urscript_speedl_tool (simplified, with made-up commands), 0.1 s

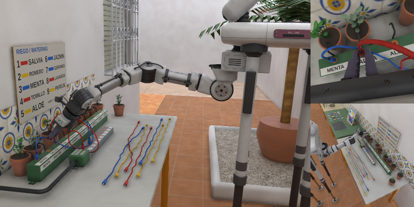R -428 446 1244, -63 76 15, 22 -1 97, 12. Base. Camera 592, 1 23 97, 100 -2 0

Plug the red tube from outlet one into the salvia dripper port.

speedl(in_tool([-0.028, -0.007, 0.100, 0.13, 0.14, -0.16]), a=5)
rq_move(254)
set_base([0.000, 0.000, 0.00])
